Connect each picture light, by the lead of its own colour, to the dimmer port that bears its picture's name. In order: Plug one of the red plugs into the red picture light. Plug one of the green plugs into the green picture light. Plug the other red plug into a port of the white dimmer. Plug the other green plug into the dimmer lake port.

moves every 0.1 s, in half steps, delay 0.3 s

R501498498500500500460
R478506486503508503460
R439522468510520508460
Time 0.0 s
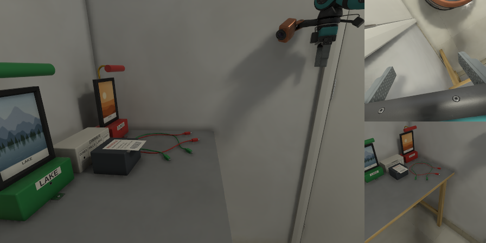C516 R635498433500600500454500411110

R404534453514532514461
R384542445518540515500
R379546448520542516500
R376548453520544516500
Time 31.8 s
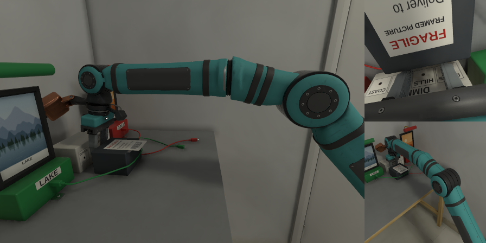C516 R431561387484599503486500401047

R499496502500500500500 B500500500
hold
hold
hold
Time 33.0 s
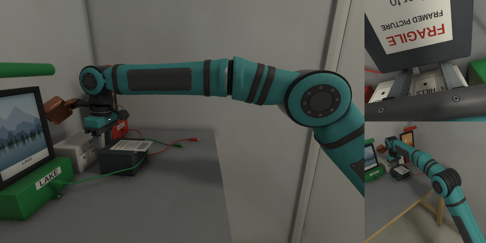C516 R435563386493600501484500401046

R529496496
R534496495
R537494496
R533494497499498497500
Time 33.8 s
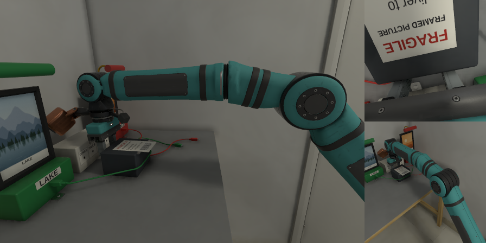C516 R440567385503600499483500402046

hold
hold
hold
hold
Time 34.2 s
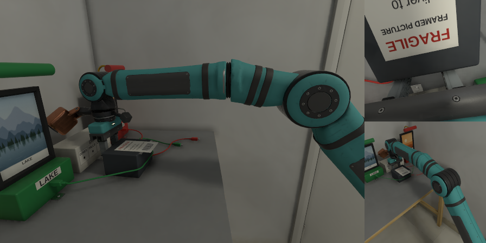C516 R442566385504600499483500401046

R502486501
R493472502501498498496
R481446506501512503500
R471430509504528508500
R475426510504542512500
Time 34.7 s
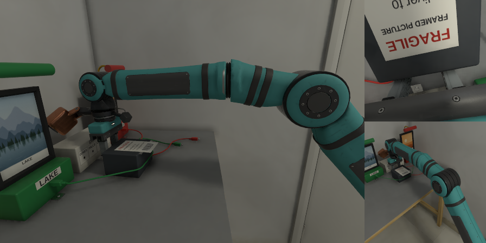C516 R442566385504600499483500401046

R488430509505548515500
R502442507506550513500
R512452509506550513500
R518460509506550513500
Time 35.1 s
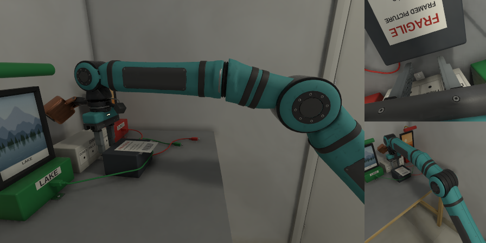C516 R438556386500600501469501405042

R526466509507550511500
R533472510507550511500
R535476510507550509500
R538482512507550509500
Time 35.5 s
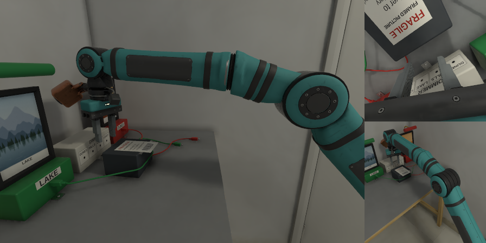C516 R439549387494600505444500417042

R541484515508550507500
R545490516508550507500
R548492519509550505500
R550496520509550505500
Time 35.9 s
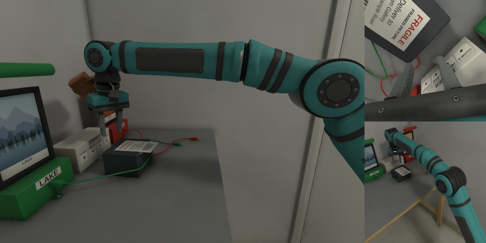C516 R444546389491599510423500436042

R551496523507552505500
R554500526508552503500
R556504529506552502500
R558508529506550500500
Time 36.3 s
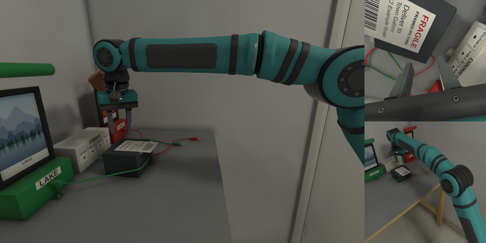C516 R451545392492598517408499460042

R559510532506550500500
R560512534506552500500
R560514534504552499500
R561514537504552499500
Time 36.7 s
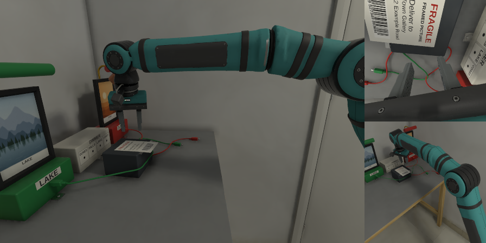C516 R458546396495598522401499485042

R560516539504552499500
R562518541503552499500
R560520541503552499500
R560518541503552499500
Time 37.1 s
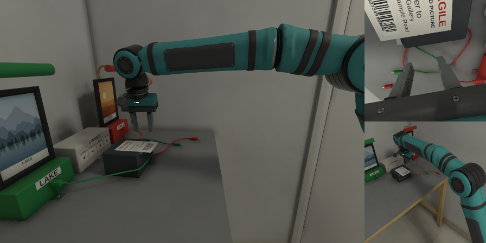C516 R469548402503597525401498517042

R558516540503552497500
R558516540503552497500
R554516539501550496500
R552514540501550496500
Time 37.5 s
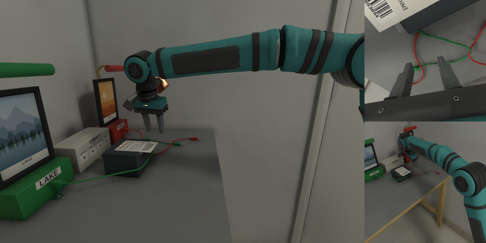C516 R477552407509596525409498541042

R552512540501552496500
R550512537501552496500
R550512537503552497500
R548510537501552496500
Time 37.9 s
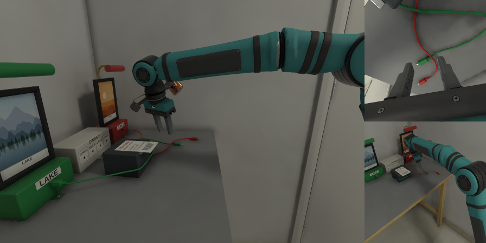C516 R486555415518596521427499568042

R547510536501552496500
R547510536501552496500
R547510536501550496500
R547508536501550496500
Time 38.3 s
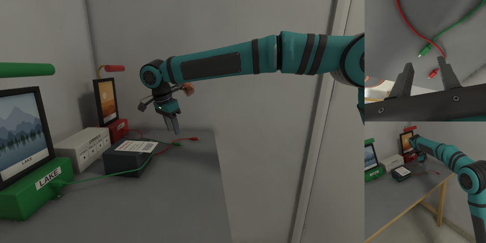C516 R494557420525595516449499586042

R547508536499552496500
R545510535499552496500
R547512536499552496500
R547512536499552496500
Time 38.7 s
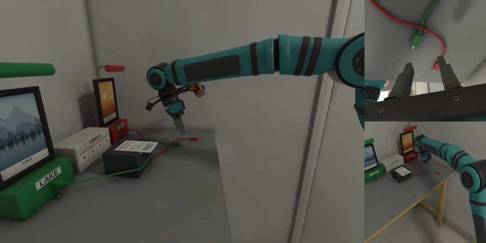C516 R500559426530595510472499596042

R545512533499548496500
R534508523499536497500
hold
R509500503
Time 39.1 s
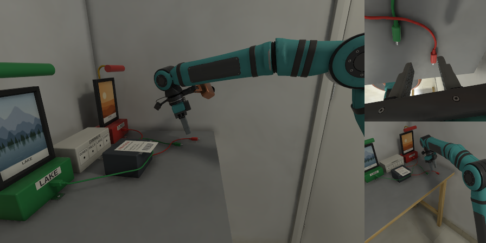C516 R507561431533594500501500600042

hold
hold
hold
hold
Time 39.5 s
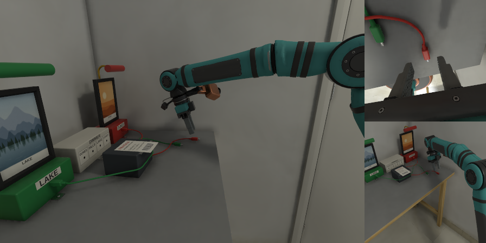C516 R512562435534594494517500599042

hold
R499498496
hold
hold
R501496498
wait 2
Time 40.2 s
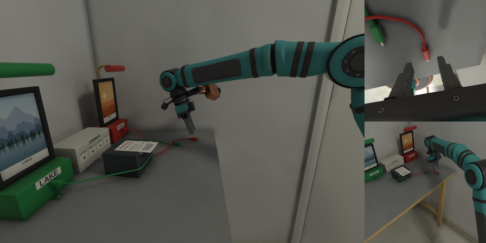C516 R511562434534594494516500599042

R506518502500500500491
R509538503500500500490
R511548504
R510542502
R507528498
R504516499
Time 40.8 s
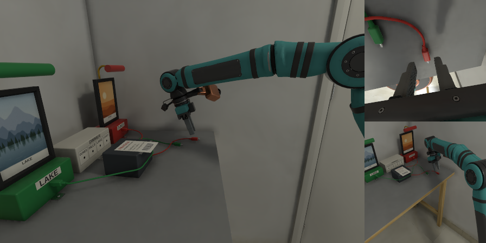C516 R512565435534594494516500599032

R503506499
hold
hold
R501498498500500500495
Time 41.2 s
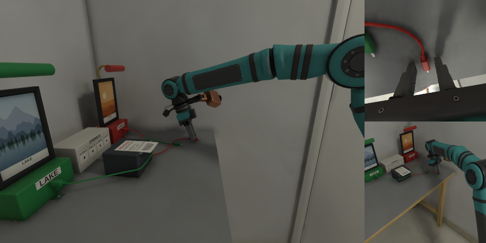C516 R513571435534594494516500599032

hold
hold
hold
R503496499502500501473
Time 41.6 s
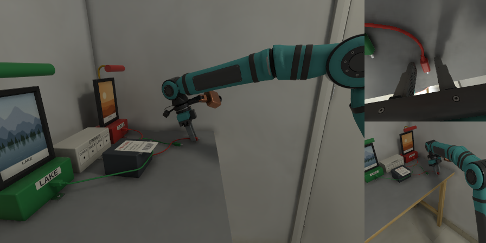C516 R513571435534594494516500599027

hold
hold
hold
hold
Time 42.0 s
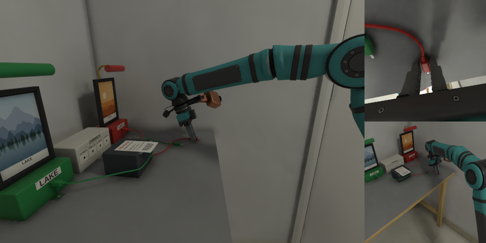C516 R513571435534594494516500599012

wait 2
R488476498501486498500
R474456495503470497500
R460446492506456496500
R453452489506450496500
R450462491506450496500
